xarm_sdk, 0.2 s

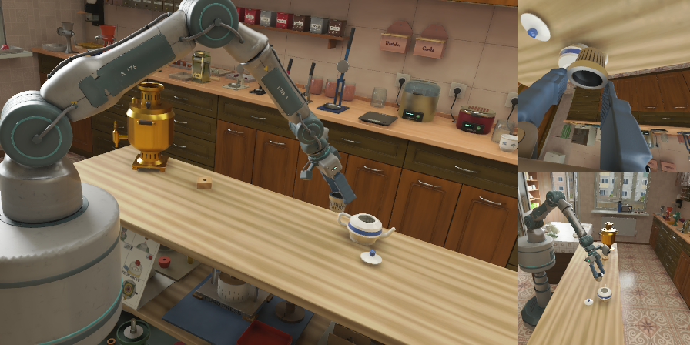R 630 -492 145, 47 -36 -81, 67 74 6, 56. Base. Camera -547 -708 660, 86 34 -39, 40 -91 9
arm.set_servo_cartesian([630.3, -492.3, 144.7, 175.9, 35.8, 135.6])
arm.set_gripper_position(530)
base.move(0.0, 0.0, 0.0)

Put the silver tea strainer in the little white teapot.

arm.set_servo_cartesian([652.9, -544.6, 141.5, 175.1, 36.4, 134.9])
arm.set_gripper_position(440)
